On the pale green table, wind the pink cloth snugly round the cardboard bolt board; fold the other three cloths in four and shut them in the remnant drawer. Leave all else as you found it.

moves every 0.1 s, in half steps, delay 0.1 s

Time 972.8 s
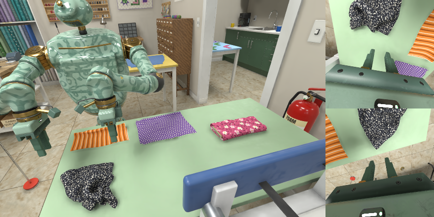C531 R397598349504599486523486404030e335569390 L453600363503599487477513596030e491570427

B517499499
B514499499
B512500499
B509500499
B505500500
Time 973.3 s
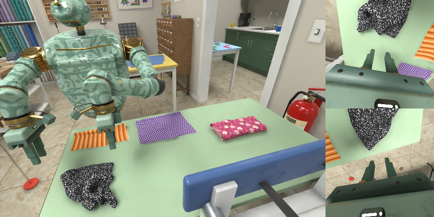C531 R398598341504599486523486404030e337569382 L454599354503599487477514596030e492570418

hold
hold
hold
hold
R509502508500514497520 L505500491499514496520
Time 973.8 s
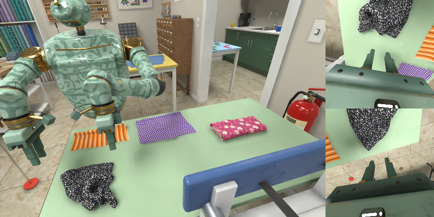C531 R399598340504599486523486404030e337569381 L455599354503599487477514596030e493570416

R520504517499528496500 L509500480496528493500
R522506521499532496500 L511500475496534493500
R524508519499532493500 L511500475495534491500
R527508520499532493500 L508502475495534491500
R525508521499532496500 L506504476495534491500
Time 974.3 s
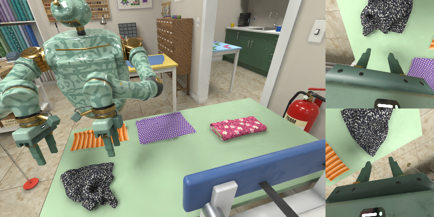C531 R404600345505599485496485401050e338569381 L457600348506598483505517598050e489571416

R527508520501530494500 L509504477495534491500
R528510518501530494500 L508504478495534491500
R530512517498532494500e520508502 L505506478495534491500
R530512517498532494500e523510502 L506506479495532491500
R530512517501532494500e523506502 L505506481496532493500
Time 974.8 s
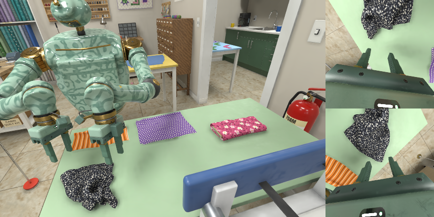C531 R412603350505598482466485407050e342569381 L459602341507597477538519591050e486572415

R531512516501532494500 L505506481496534493500
R534512516499532493500 L505506481497534490500
R534512516499532493500 L503510482495532488500
R534516516499532493500 L502512483497530490500
R538516515498534491500 L502514483498530488500
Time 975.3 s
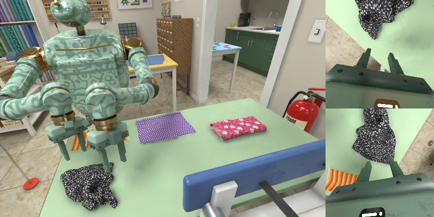C531 R421607354505598481438488423050e349570381 L460604336507596472566516574050e485572414

R538516515498534491500 L500516482498532488500
R538518515501532492500 L499518483498532488500
R540520517501534492500 L497520484497530490500
R541520515499534493500 L494524484497530490500
R544520516498534491500 L494526484497530487500
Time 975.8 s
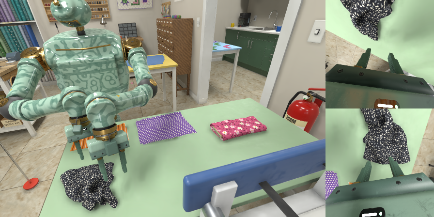C531 R432612358505598479415493447050e358572383 L460610331509594468586509551050e483572414

R544522516498534491500 L494526484497530487500
R544522516498534491500 L493526485498532488500
R543520514499530493500 L494526487498530491500
R528512508501518494500 L496516493498518494500
hold
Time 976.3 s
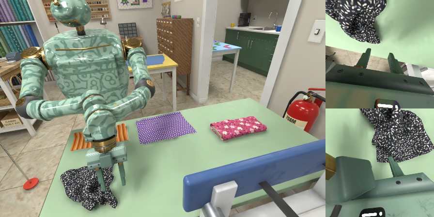C531 R444618361505597477403499475050e369574387 L459618326509593464597500525050e480573413

hold
L498498501
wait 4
L500498503
hold
L498498501
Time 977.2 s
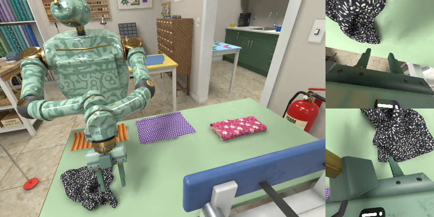C531 R444618361506597477403500476050e370574387 L458618326509593464597500524050e480573413

hold
Le504492499
Re503506503 Le516476494
Le524462491
Le522458492
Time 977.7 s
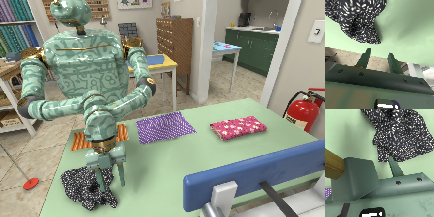C531 R444619361506597477403500476050e370575388 L458618326509593463597500524050e482570413

Le518456490
Le514454491
Le509454492
Le505452491
Le501454492
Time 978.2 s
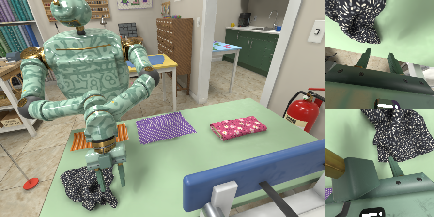C531 R444618361506597477403500476050e370575388 L458618326509593463597500524050e486558410

L498498501e496454493
Le491454492
L500498503501500502496e489456493
R502510499498500501500 L500508497500492503500e484476493
R505526496498500504500 L497520490498482507500e475504492
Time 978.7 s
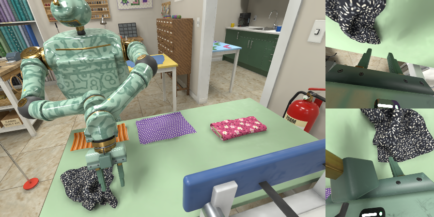C531 R444619361506597477403500476050e370575388 L458618326509593463597500525046e485546408

R505534496 L494528487498476510500
R505534496500500503500 L495530488498474510500
R503530497498500504500 L495528494498476510500
R502526499 L496526498498482507500
R500524500 L497526500498488504500
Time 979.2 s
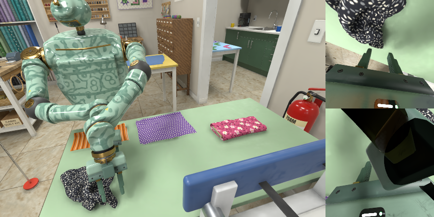C531 R445628360502597476403496476050e373577391 L457626323509593464589509546046e478550407

R498522501500500500500 L497526500498492504500
R498520501 L497526503498492504500
R501518502 L498524504500492503500
R500512500 L498518504500494503500
hold
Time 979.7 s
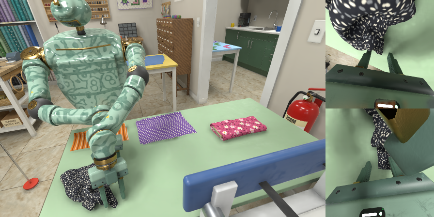C531 R445633360502597475403496476050e374579392 L457633324509593464584512553046e476555407

hold
R498506501500500503500
hold
R498506501501500502496 L500498500500500500496
hold
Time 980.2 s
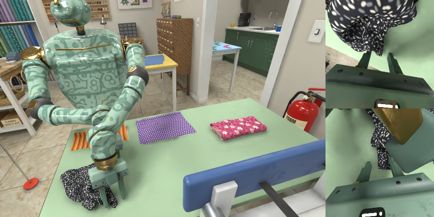C531 R445633360502597475403496476050e374579392 L457633324509593464584513553046e475556407

L500500500500500500496
R498504501498500501496
L500500500500500500496
R497504500500500503496 L500498500
L500498500500500500496
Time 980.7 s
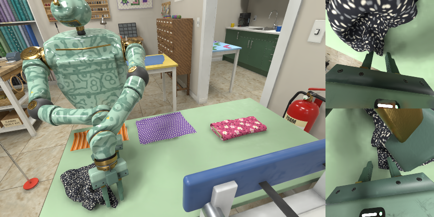C531 R446633360503597475403496476038e374580392 L457633324509593464584513553033e475556407

R497504500500500500496
L500500500500500500496
R497504500500502503496
L498498501500500500496
R497504500498500501496
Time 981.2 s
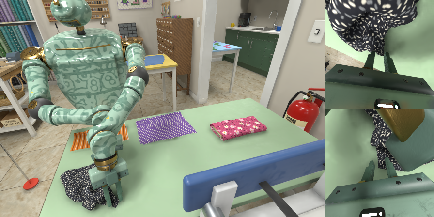C531 R446633360502597476403496476031e374579392 L457633324509593464584513553021e475556407

L500500500499500498496
R497504500501500502496
L500498500500500500496
R497504500498500501496 L500498500
R497504500498500501500 L500500500500500500496
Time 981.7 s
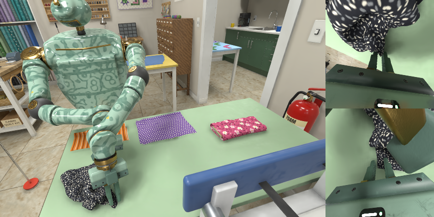C531 R446633360502597476403496476019e374579392 L457633324509593463584513553013e476556407

R497504500501500502496
L500500500500500500497
R500504500500500500496
L498498501500500500497
R500504500500500500497
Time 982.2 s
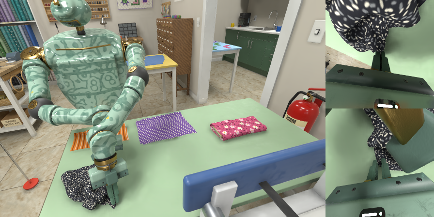C531 R445633360502597476403496476012e374579392 L457633324509593463584513553001e475556407

hold
R498504501500500500497 L502500499500500500505
hold
R498504501500500500497
hold
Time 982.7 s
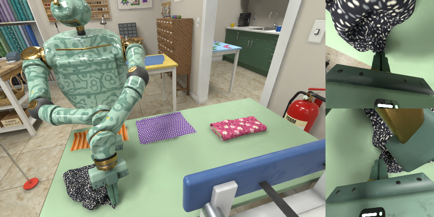C531 R446633360502597476403496476002e374579392 L457633324509593463584513553001e475556407

hold
R500504500500500500505
hold
hold
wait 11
R489466509499490498500 L515466503500490503500
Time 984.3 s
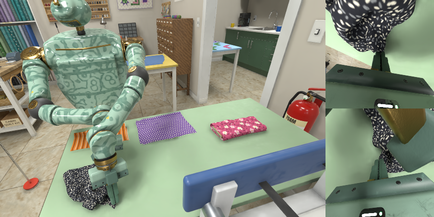C531 R446633360502597475403495476002e374579392 L457633324509593463584513553001e475556407

R480428514496476498500 L529432504499480508500e545446501
R479414509494472502500 L532424507498478510500e549440506
R480422504494470505500 L532432510496478508500e545448510
R479434497492470506500 L530440511495478509500e543452514
R478442492494470508500 L527446514495478509500
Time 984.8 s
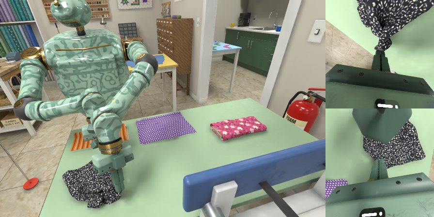C531 R441616362507596472411493454002e366576387 L464617325509592462572520567001e486544408

R478444492492468509500 L527448517495478509500
R478448492490468510500 L525452518495478509500
R479452494490468510500 L522454521495478509500
R480454491492470509500 L522454523495476509500
R480456491492470509500 L520454525495476509500
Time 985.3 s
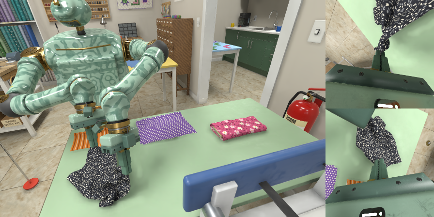C531 R435602359508594466430480431002e360568382 L471603330509591459554530579001e497533414

R481454493490470510500 L520452525494478508500
R484452493492470512500 L519452526494478508500
R485450491492470512500 L516450526495478509500e523458528
R487448490490470510500 L515446527493478511500
R487446487489470512500 L513444528490478510500
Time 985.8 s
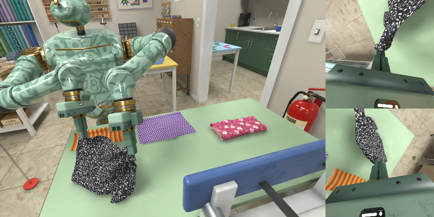C531 R430588357509591460455468416002e356561379 L476590336511589455532539586001e505523421

R489444483487472513500 L513446531490478510500
R491442479487472513500e498476494 L512444534492478512500
R492442478487472513500e501480494 L511442535492478512500
R494440477487472513500e502476496 L509440536490478510500
R495436475487472513500e503472497 L505436537490480510500
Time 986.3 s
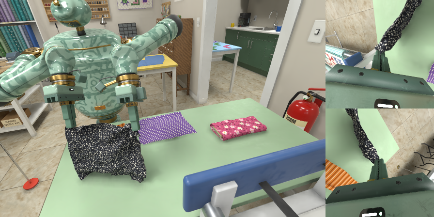C531 R427573351511587452484454413002e354554377 L480574345512586450509550586001e512513431

R496432477487472513500e506472498 L504432536490480510500
R501428479486474511500 L500430531490480510500e505460537
R502426477485476510500 L498426525489480509500e499458537
R502416477483478511500e507450499 L496416524488482510500e499460537
R502418480482482510500e503442500 L495418522488484507500
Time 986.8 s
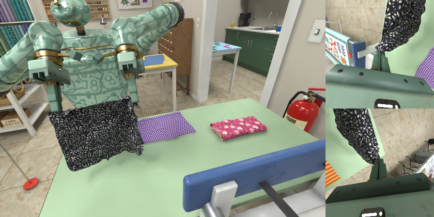C531 R427553345514582445512443418002e356545377 L480555354514581443487558580001e515502443

R502446490488490505500 L497446515493490504500
R500484497
hold
hold
hold
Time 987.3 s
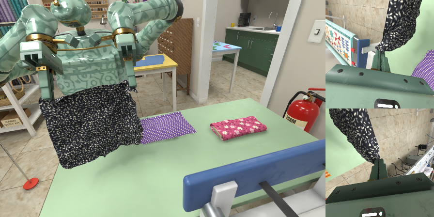C531 R428544342515579440519438423002e357537377 L480546356515579441481561577001e515497447

L498498501498500501500
R500498503
R500498503
hold
hold
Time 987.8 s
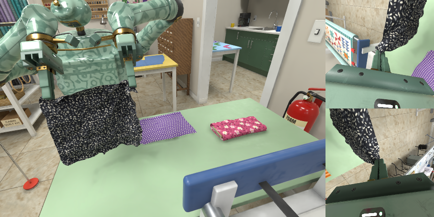C531 R428544343515579440519438423002e357537377 L480546356515579440481562576001e515498447

hold
hold
R500500503
hold
hold
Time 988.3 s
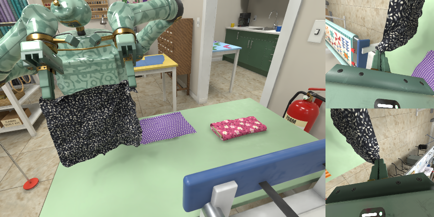C531 R428544343515579440519438423002e356537377 L480546356515579440481562576001e515498447

hold
hold
hold
R483530480501500502500 L490528482503500500500
R470560460 L482560463
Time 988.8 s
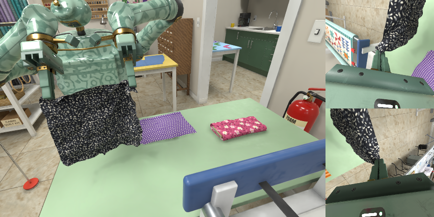C531 R427545342515579440519438424002e356537377 L480546356515579440481562576001e515498447

R464570457503500500500 L477570459503500500500
R467566470503500500500 L477564472
R472560485503500500500 L479560487501500502500
R476558494503500500500 L481558495503500500500
R479556507504500502500e478544508 L481556505504500502500
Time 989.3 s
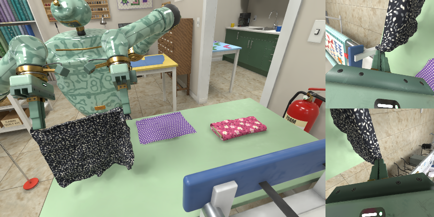C531 R419563334514581443519441422002e349552376 L474565348514581443480559578001e510504436

R478554521505500503500 L480554519504500502500
R478550533505500503500 L480548535504500502500
R479548541507500502500 L480546542507500502500
R483544545507500502500 L483544545507500502500e500500500
R485540548506500501500 L484542547506500501500
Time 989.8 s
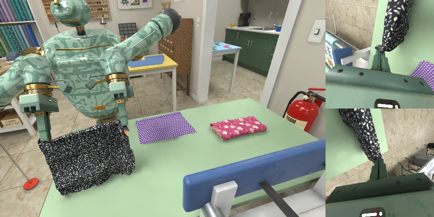C531 R413578341513583447520445419002e341562378 L468579355513584447480555581001e510508432

R484538552506500501500 L484538552506500501500
R483536555507500502500 L485536557506500501500
R483534558507500502500 L486534558506500501500
R484534560505500503500 L484534560507500502500
R486534558505500503500e485512504 L483534558
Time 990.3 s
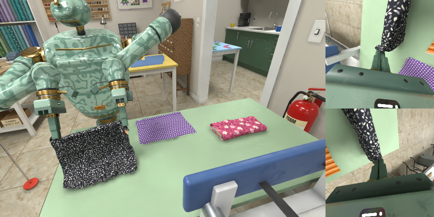C531 R409588356512586451520449416002e334566380 L464590370512586451479551584001e511508433

R485532557506500501500 L485534557504500502500e513526497
R486534556506500501500 L486534556506500501500e513532494
R488534554504500502500 L489534553506500501500
R488534554504500502500 L487534553504500502500
R488532551506500501500 L487534553504500502500
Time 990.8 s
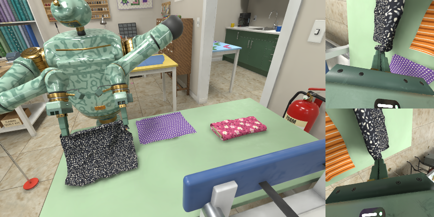C531 R405598371511588454521453414002e330569382 L460599385511588455479547586001e513513432

R487534553507500502500 L487534553506500501500
R487534553 L488534551506500501500
R488532551504500502500e499520508 L488534551506500501500
R490530547506500501500 L488530549
R493518529 L493518529503500500500
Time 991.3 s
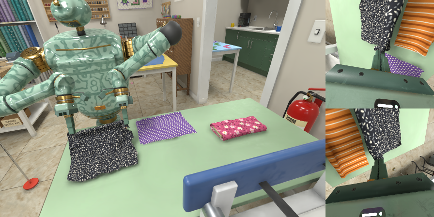C531 R401607385510590458521457412002e329572383 L457609399510590458478543588001e511518428

R498506510
hold
hold
R500498500 L498498501
hold
hold
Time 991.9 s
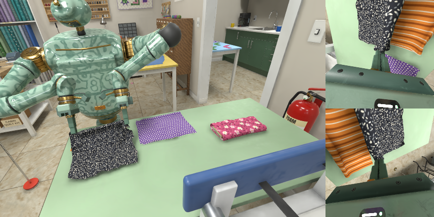C531 R401609388510591459521458412002e329574384 L456610402510591459478542588001e510520426

R500498497
hold
R500500500
hold
hold
hold
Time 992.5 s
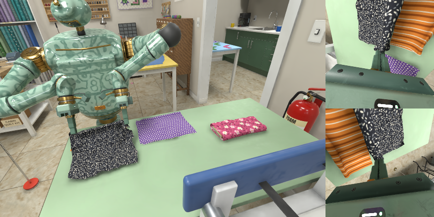C531 R401609387510591459521458412002e329574384 L456610402510591459478542588001e510520426

R506486476507498502500 L506488476507500502500e521506516
R513474453514498504500 L514476454514498504500e530504527
R515476443517500504500 L516476448515498506500e521496522
R514482444514500504500 L512480449514500504500
R510488450513498503500 L510486453514500504500
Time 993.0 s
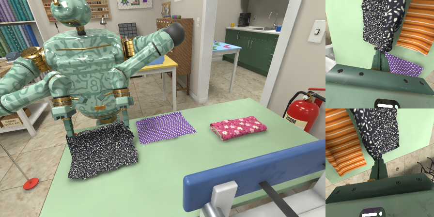C531 R404605377507595468523468408002e330571383 L459606392508594468477533591001e515520430

R510494450514498504500 L511492454514498504500
R512502451517498504500 L514504454517498504500
R512508451519498505500e526508500 L511512454519498505500
R510520453519500505500 L510518455521498506500
R510530455519500505500 L510528458521500506500
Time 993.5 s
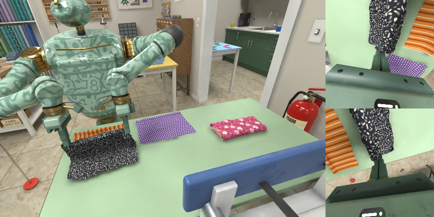C531 R407605363503599485526485405002e335570382 L462607379504599485474516595001e513521428

R510536458519498505500 L511534463519498505500
R509538464519498505500 L509536467519498505500
R506536469518498503500 L507536474518498503500
R505536475515498503500 L506536479515498503500
R505536478512500505500 L505534481514500504500
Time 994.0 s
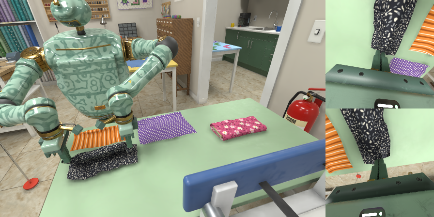C531 R410615353499600505528505404002e345573382 L464617370499600504472496596001e507531420

R505536481511500504500 L505534481511500504500
R503538482510500502500 L506536485510498502500
R503540485510498502500 L503538487511498501500
R502540490511498504500 L502540490513500503500
R502536493511500504500 L502538496510500502500
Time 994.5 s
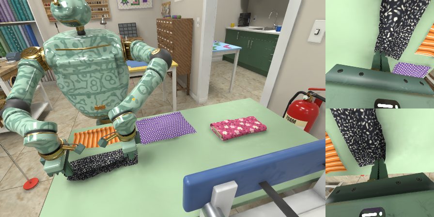C531 R411626348496599516528517406002e355575384 L465627365496599516472483594001e500542415

R500522497 L500522500506500501500
R500506500500500500500 L500506500
hold
hold
hold
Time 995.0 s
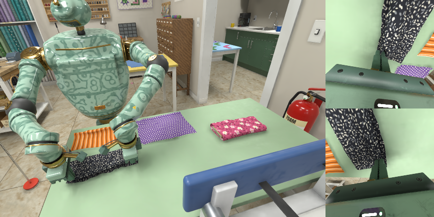C531 R411630347495598520528521406002e360575385 L465631365495598520472480594001e497547413

R498498501
hold
R498498501500500500524 L500498503500500500524
hold
L500498500
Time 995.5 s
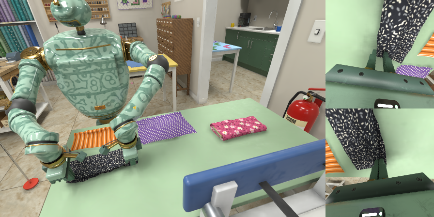C531 R411630347495598520528521406002e360575385 L465632365495598520472479594026e497547413

hold
hold
hold
hold
R500496500 L500496500
R502494499 L500494497
